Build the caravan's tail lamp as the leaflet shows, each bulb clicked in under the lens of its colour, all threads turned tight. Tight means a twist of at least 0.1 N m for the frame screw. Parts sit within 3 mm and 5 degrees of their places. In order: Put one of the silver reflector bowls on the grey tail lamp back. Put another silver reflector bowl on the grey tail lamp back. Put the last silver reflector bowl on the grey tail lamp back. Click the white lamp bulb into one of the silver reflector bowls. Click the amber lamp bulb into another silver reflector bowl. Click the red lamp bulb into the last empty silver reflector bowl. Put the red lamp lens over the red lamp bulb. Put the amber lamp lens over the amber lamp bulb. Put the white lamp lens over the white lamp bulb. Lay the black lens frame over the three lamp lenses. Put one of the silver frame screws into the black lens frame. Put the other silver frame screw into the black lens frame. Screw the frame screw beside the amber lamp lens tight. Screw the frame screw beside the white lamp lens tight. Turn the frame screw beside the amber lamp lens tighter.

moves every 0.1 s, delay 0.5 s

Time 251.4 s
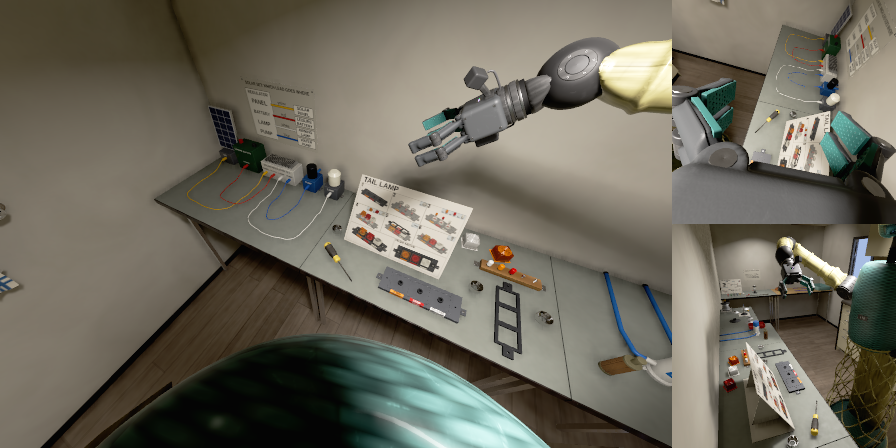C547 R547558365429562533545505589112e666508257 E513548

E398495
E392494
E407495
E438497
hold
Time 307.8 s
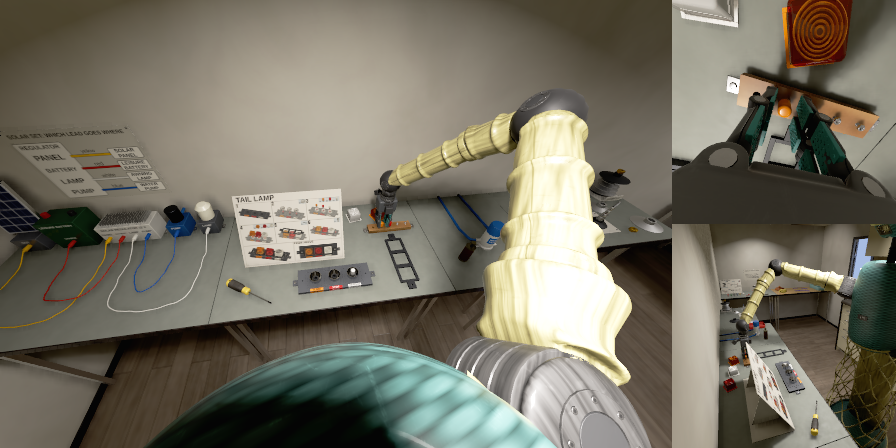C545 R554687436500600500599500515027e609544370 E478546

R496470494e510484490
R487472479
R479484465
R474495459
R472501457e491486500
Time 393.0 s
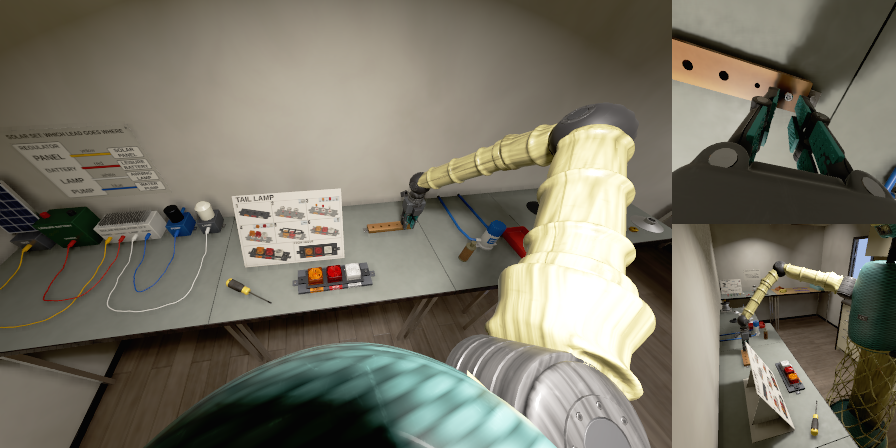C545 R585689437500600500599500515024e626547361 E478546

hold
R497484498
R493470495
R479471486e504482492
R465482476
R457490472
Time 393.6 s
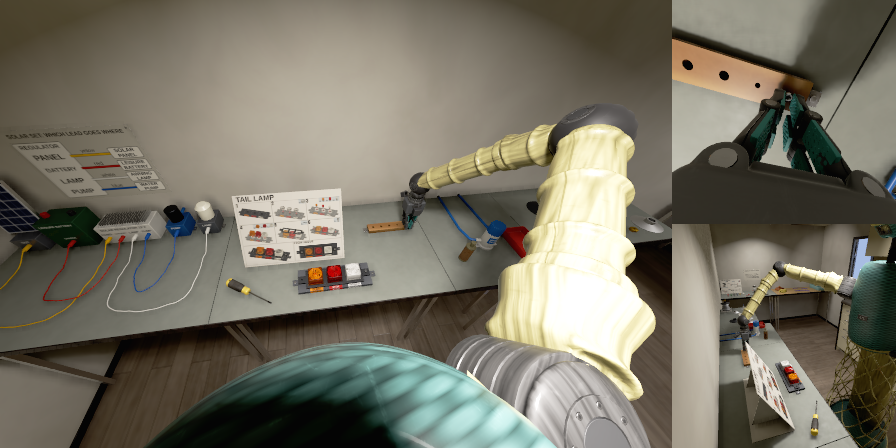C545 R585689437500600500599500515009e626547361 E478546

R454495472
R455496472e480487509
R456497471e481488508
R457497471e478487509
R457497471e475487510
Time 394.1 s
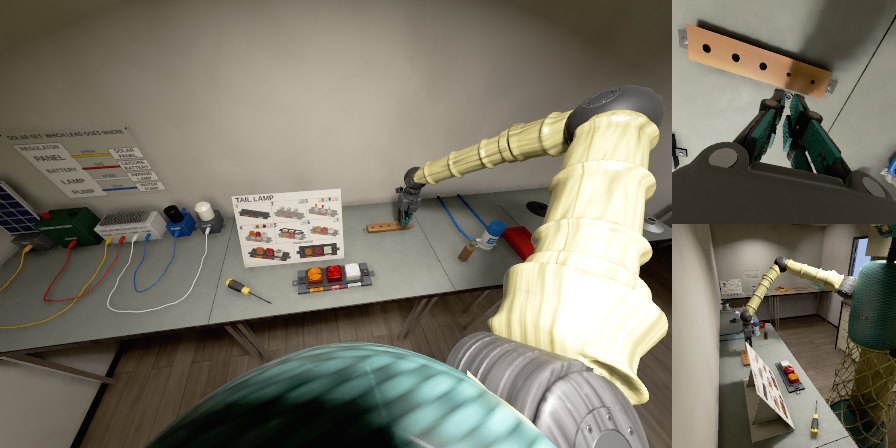C545 R573678429500600501599500515009e626539358 E478546

R455497471e472487511
R455496471e470488511
R456496471e469487510
R457497471e466489510
R457497472e465490510
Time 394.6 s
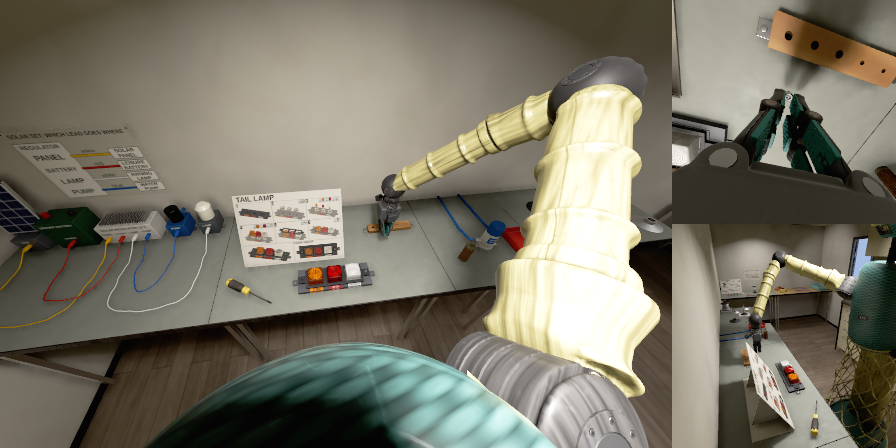C545 R550676413500600500599500515009e615530363 E478546

R455496472e463491510
R455496471e462491509
R457497471e461494508
R457497471e460493506
R456497471e458494505
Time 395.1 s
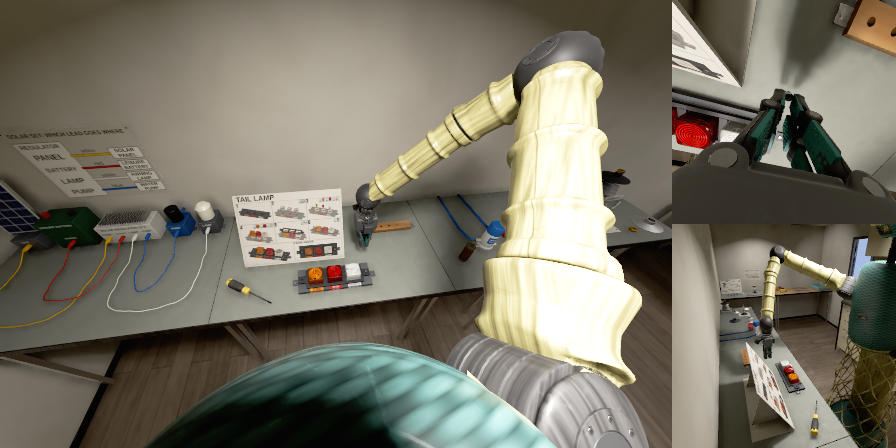C545 R526675397501600500599499515009e597523369 E478546

R456496472e459495504
R456496471e459496503
R457497471500500501500e458497502
R457498472e458498501
R458501473e457501500
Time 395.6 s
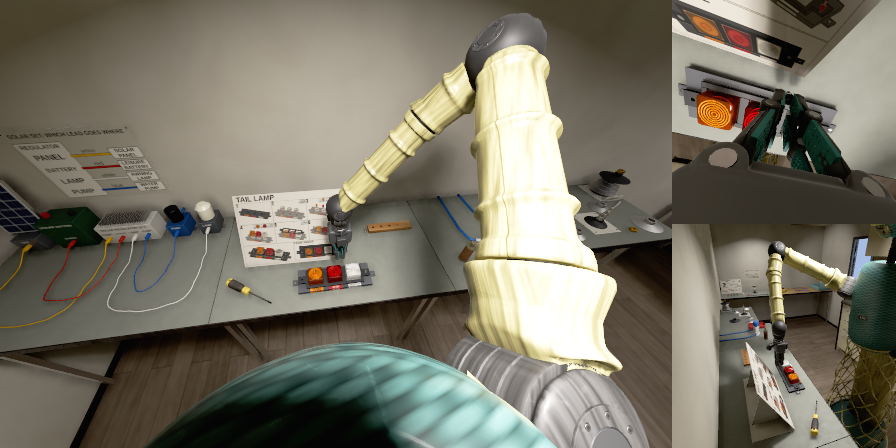C545 R502673380501600500599499515009e574518373 E478546

R461507474e457505500
R474516482e467513503
R488523492
R497521498
R500514500
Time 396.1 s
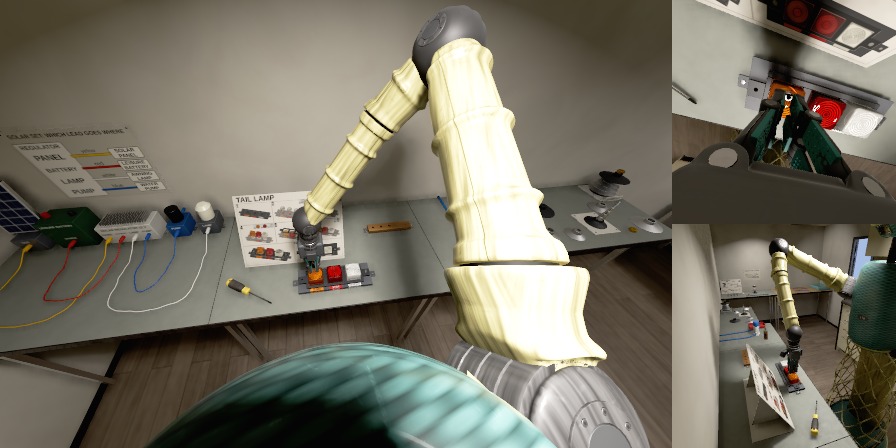C545 R478672365500600500599499515009e550516374 E478546

R501508500
R500505500
R499503500
R500502500
hold
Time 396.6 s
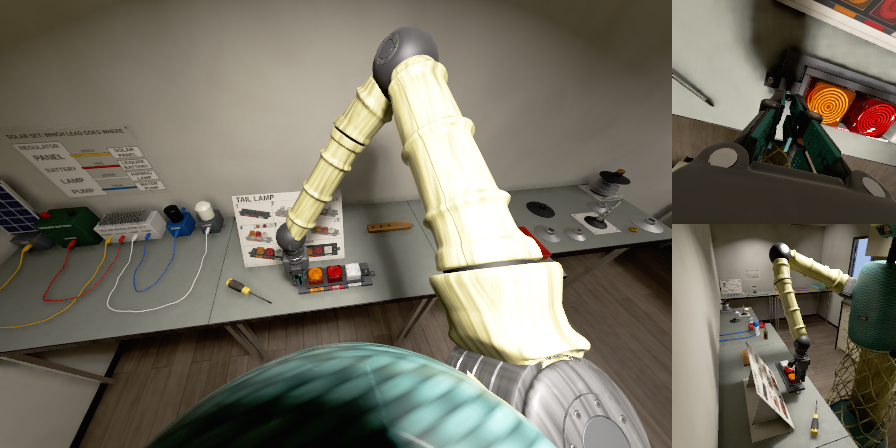C545 R469681358500600500599500515009e533522375 E478546

R500500500
hold
hold
R500502500
R501505501
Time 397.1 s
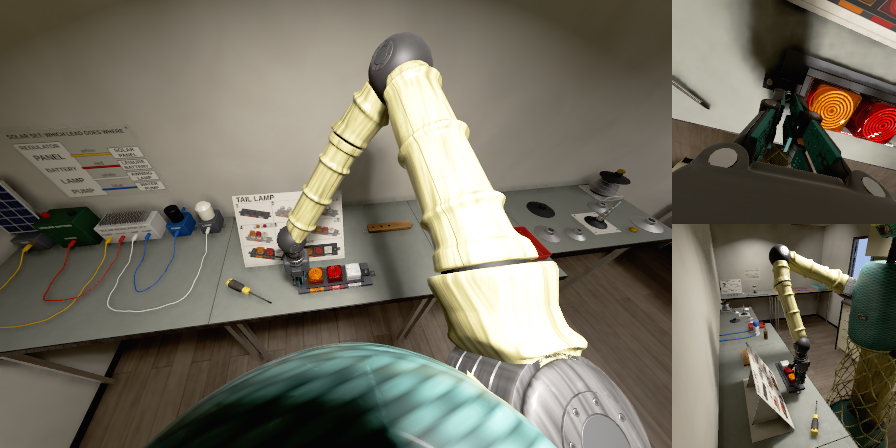C545 R469683358500600500599500515009e531524376 E478546

R501506501
R500506500
hold
hold
R500500499
R500497499e505500501
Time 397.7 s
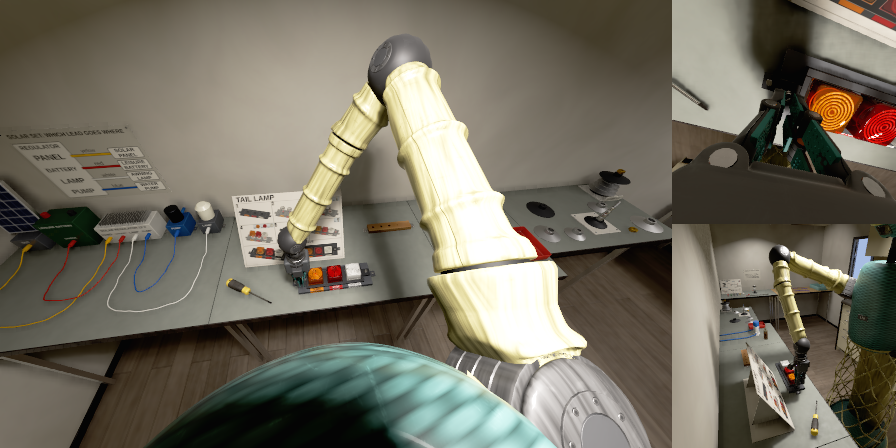C545 R469685358500600500599500515009e531525376 E478546

hold
R500499498
R500503498
R499505499
R500504500
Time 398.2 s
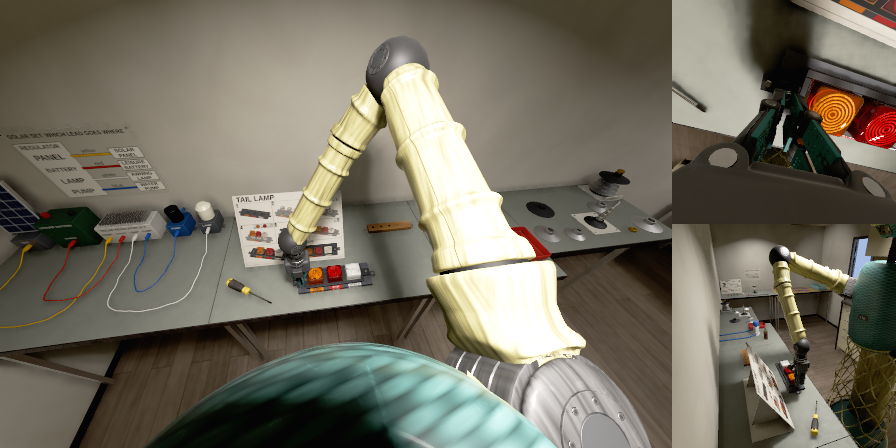C545 R469685358500600501599500515009e530525376 E478546

hold
hold
hold
R499502500
R499504501
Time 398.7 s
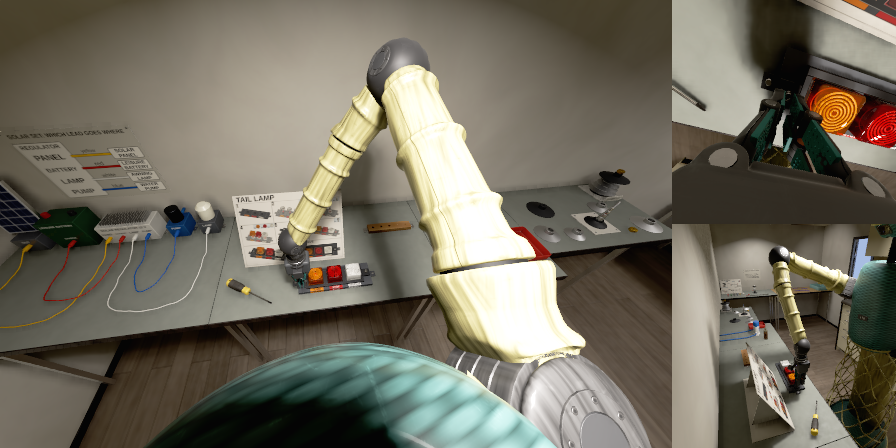C545 R469686358500600500599500515009e530526377 E478546

R500505500
R500504500
R499502499
hold
hold
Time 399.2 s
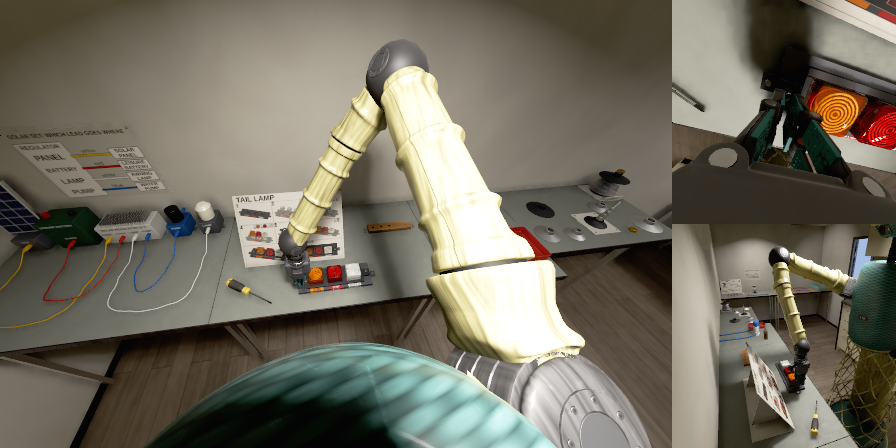C545 R469687358500600500599500515009e530527377 E478546

R497500500500514500500
R495500500500530500500e502504502
R493500501500541501500e502505502
R492500502500548501500e501504502
R493500504500551501500e499504501
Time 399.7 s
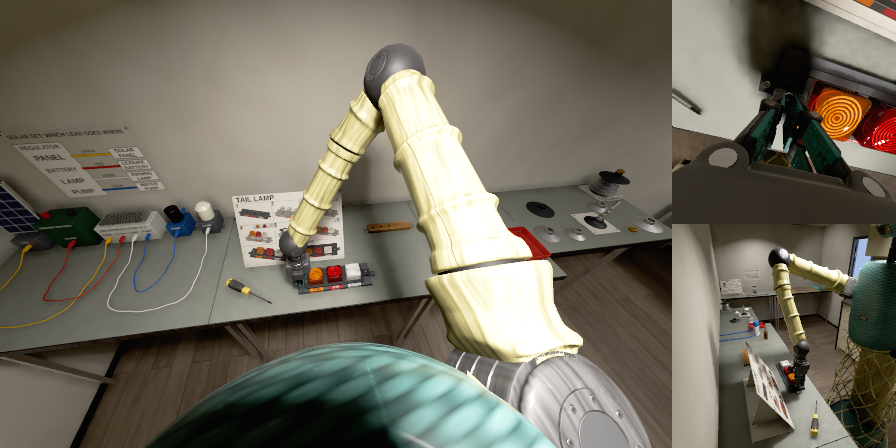C545 R469688358500600500599500514009e529528377 E478546

R494500505500551501500e501503501
R495500506501552501500e501502501
R496500507501553501500e501501501
R498500508500554501500
R500500508500553501500e499499499
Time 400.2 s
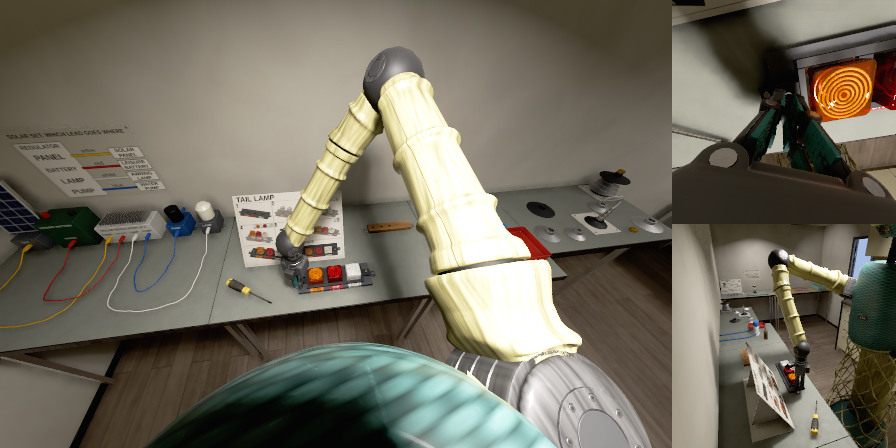C545 R467688358501600500590499457009e529530378 E478546

R502500508501553501500e499498499
R504500507501553500500e499497499
R505501506500552500500e498496498
R507501505500552500500e497494497
R507501504500550500500e497494497
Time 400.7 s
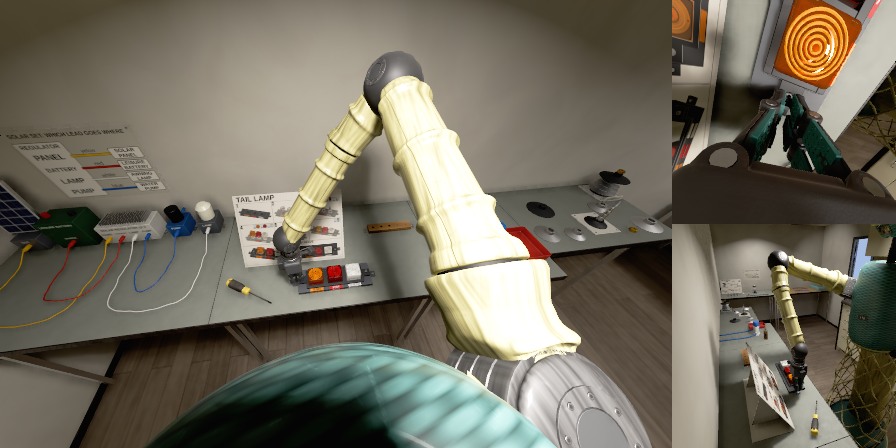C545 R464688362500600499512499401009e529531378 E478546

R507501502500544500500e497495498
R505500500500532500510e497496498
R501500499500505499506e498499499
R497500498500478499500
R495500497500461500500e502505502
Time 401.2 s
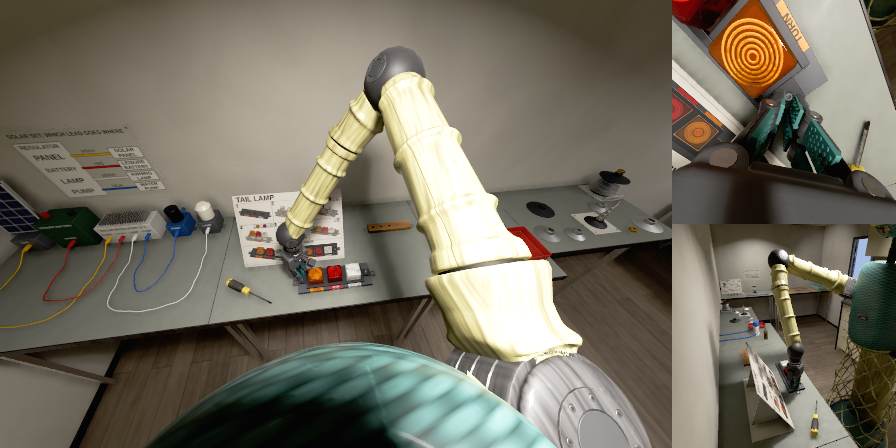C545 R465688367500600500422499437009e529529378 E478546

R493500496500452500500e503506503
R494500494500448499500e501506503
R495500493500448499500e500504502
R496500492500448500500e500503501
R498500491500447500500e501502501
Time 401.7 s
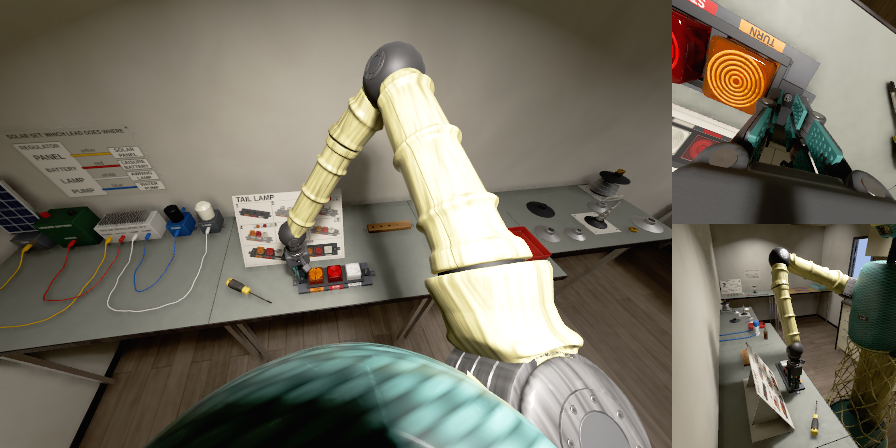C545 R467688367500600500407500463016e529527377 E478546

R500500491500446500500e501501501
R502500491500446500500e500500500
R503499492500446500500e500498499
R504499493500447500500e501498499
R506500494500449499500e501498500
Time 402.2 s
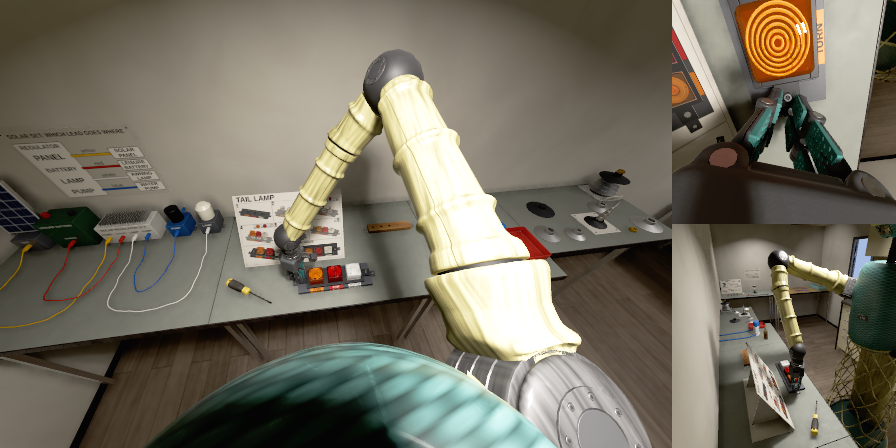C545 R464688364500600500477500403016e529530378 E478546

R508500495500448499500e502499500
R508500497500450500500e502497499
R507500499500456500500e502497499
R505500500500467500491e500497499
R500500499500494500500e500499500
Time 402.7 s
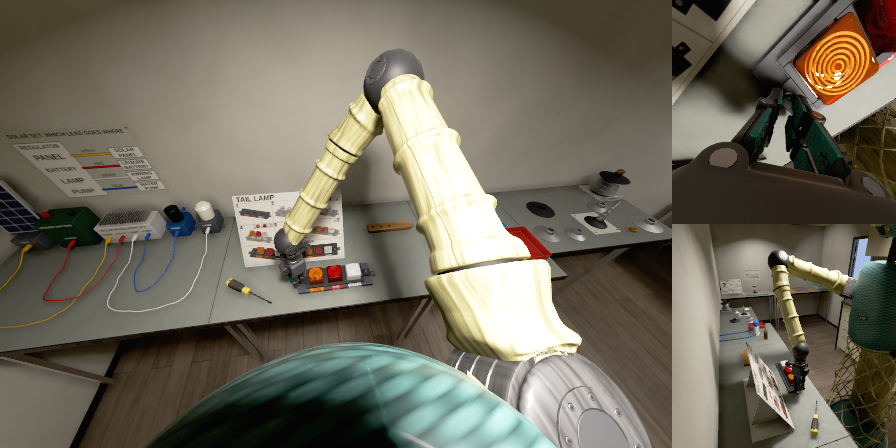C545 R465688360500600500572500430016e530530378 E478546

R496500499500522500500
R493500501500540500500e499504501
R492500503500549500500e498504501
R493500504500551500500e499504501
R493500505500551501500e500503501
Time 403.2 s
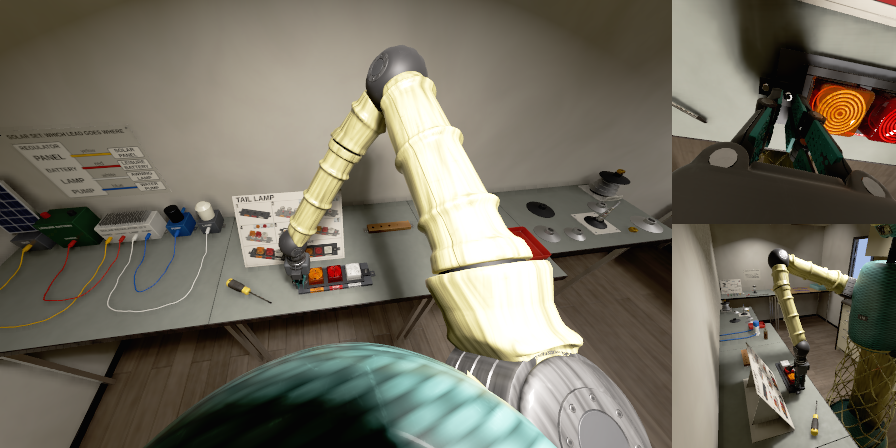C545 R469688358500600500600500508016e530529378 E478546

R495500506500552501500e500502501
R496500507501554501500e500502501
R498500508501553500497e500501500
R499500508500553501497e501499500
R501500508500554501497e502498500
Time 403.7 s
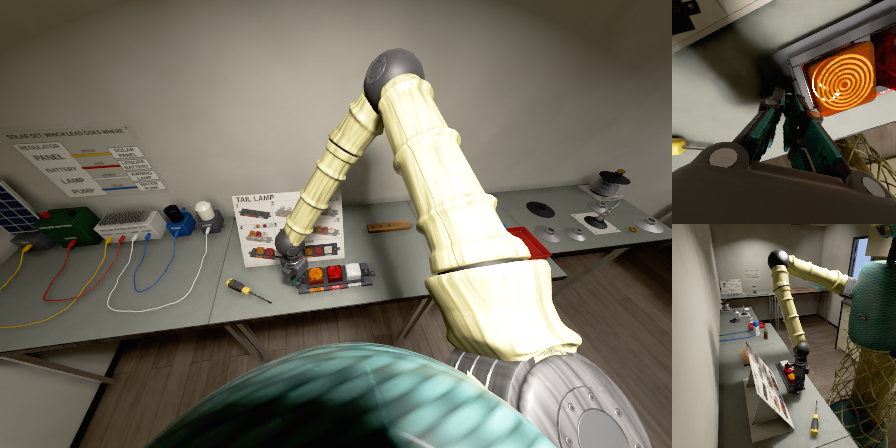C545 R466688359501600500580499440010e530530378 E478546

R503500507501553500497e500497499
R505500506501552500497e499496498
R506500505500551500497e499494498
R507500504500551500497e498494498
R507500502500544500500e497494497
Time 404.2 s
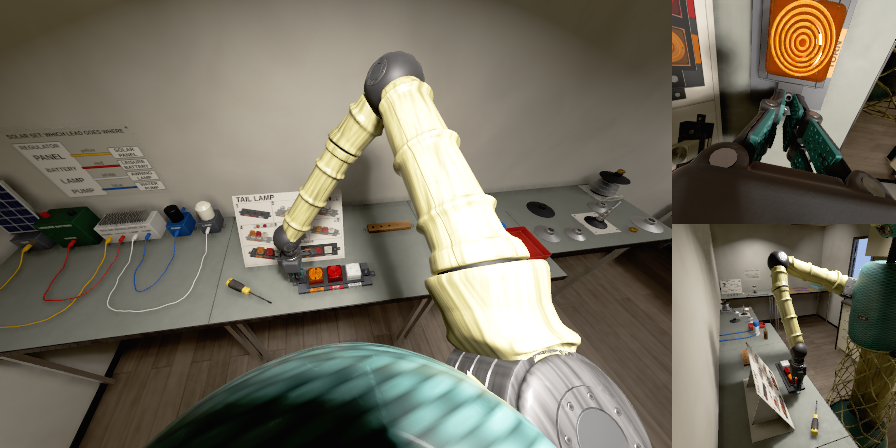C545 R464688363500600500491500400009e530531379 E478546

R506500501500535500497e496495497
R503500500500519500497e498497499
R501500499500506500500
hold
hold
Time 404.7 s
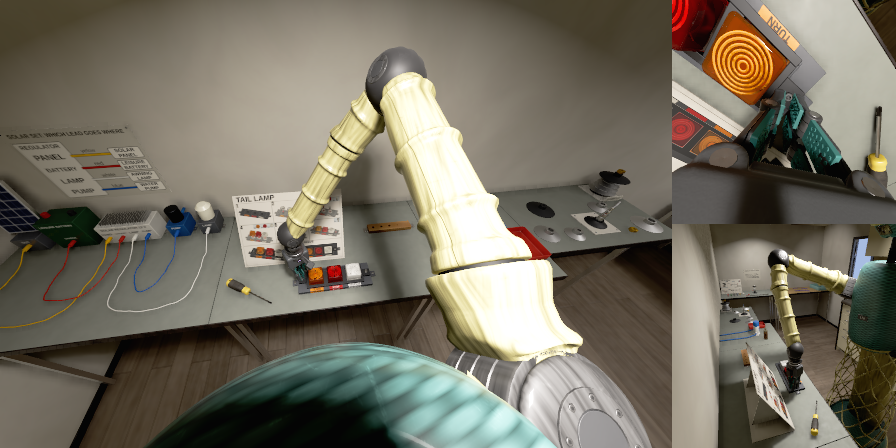C545 R466689367500600500411500454009e530529378 E478546

R498499499500485500506e500502500
R495499498500469499500e503504502
R493499497501458499500e503507503
R493500496500452500500e501505502
R494500494500449500500e499504501
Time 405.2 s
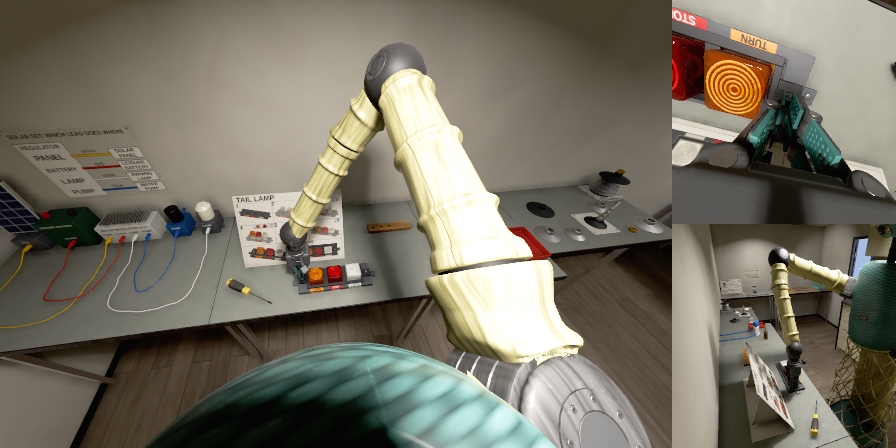C545 R468689368500600500401500486009e529528377 E478546

R495499493500448500500e500504501
R496500492500447499500e501504502
R498500491500446499500e499503501
R500500491500446500500e499500500
R501500491500446500500e500499500
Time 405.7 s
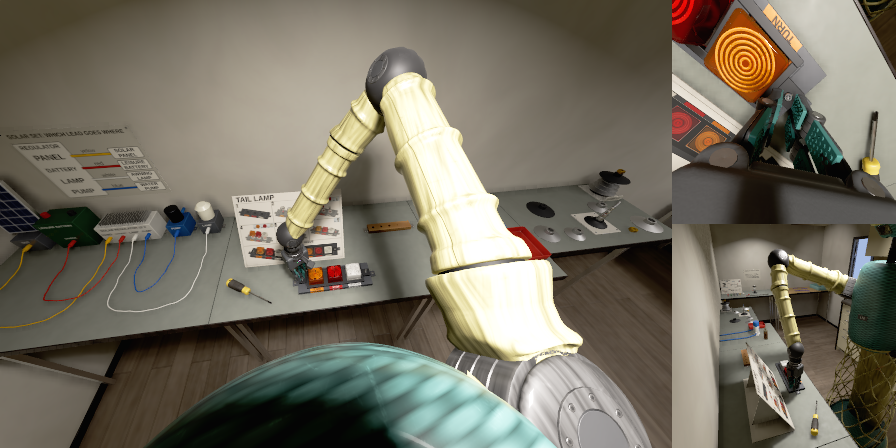C545 R465688366500600500426500433015e530530378 E478546

R503499491500446500500e501499500
R505499493500447500500e501498499
R506500495500449499500e501498499
R507501495500448499500e500497499
R508501496500449500500e501497499
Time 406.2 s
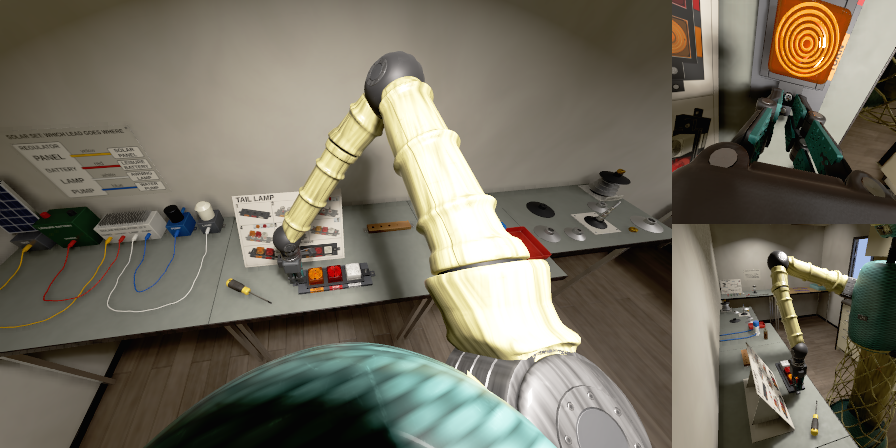C545 R464688362500600500518500402015e530531378 E478546

R507500498500456500500e501497499
R506500500500468499491e502499500
R501500500500495500500
R496501500500522500500
R493501501500539500500e498504501
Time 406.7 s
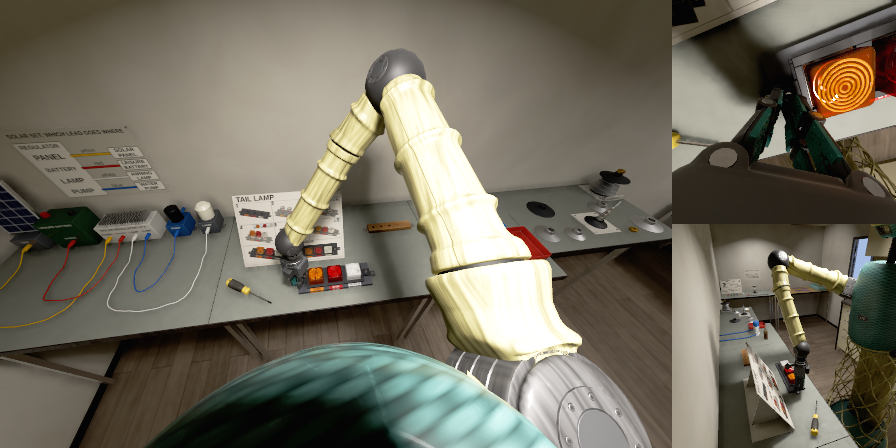C545 R467688358500600500593500463015e530530378 E478546

R492500502500548501500e501505502
R492501504500552501500e500505502
R493501505500552501500e501504502
R494501506500553501500e501503501
R496501508500554501500e501502501
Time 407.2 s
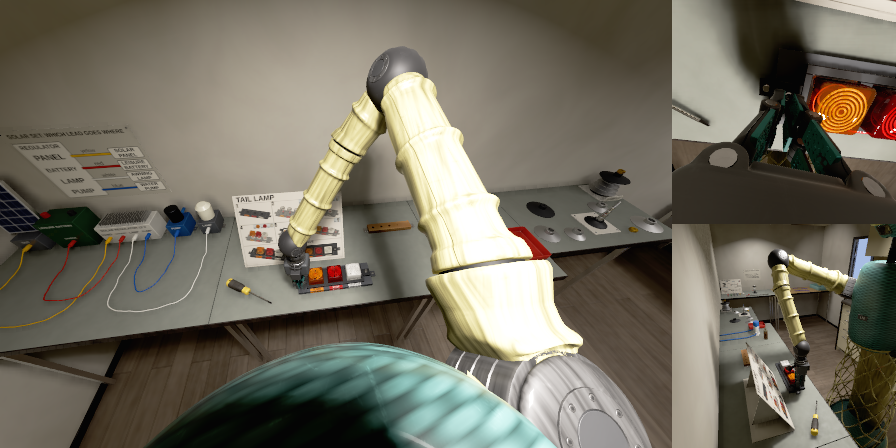C545 R468688358500600500600500493009e530529378 E478546

R497501508500554501500e501501501
R499501509501555501500e500499500
R501501508501554501500e501499500
R503501508500553501500e502499500
R504501507500551501500e501497499
